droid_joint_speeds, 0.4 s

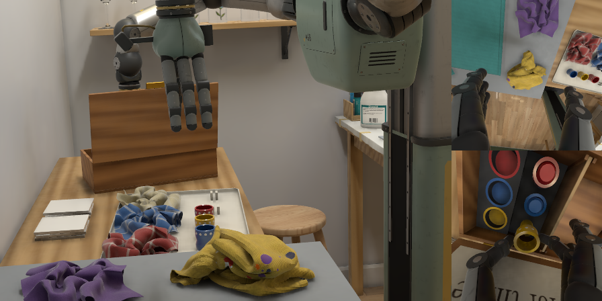R joints 107 64 -127 92 -68 6 -93, 506 -466 106, 1 -1 -100, -87 -50 -1, 38, tips 0 -29 145, 23 78 145, 0 26 146, -23 79 145. L joints 148 48 -145 104 -76 32 -138, 495 380 331, -1 0 -100, 0 -100 0, 126, tips 0 76 145, 23 -74 147, 0 -74 147, -23 -74 147. Torso joints 717. Base. Camera 666 1471 511, -21 -95 -22, -97 22 -5

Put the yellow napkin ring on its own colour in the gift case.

[-0.07, -0.02, 0.00, -0.03, 0.06, -0.01, -0.01, 0.82, 0.000, 0.000, 0.000, 0.000, 0.000, 0.000, 0.000, 0.000, 0.000, 0.000, 0.000, 0.000, 0.00, 0.00, 0.00, 0.00, 0.00, 0.00, 0.00, 0.00, 0.000, 0.000, 0.000, 0.000, 0.000, 0.000, 0.000, 0.000, 0.000, 0.000, 0.000, 0.000, 0.000, 0.000, 0.000, 0.000]
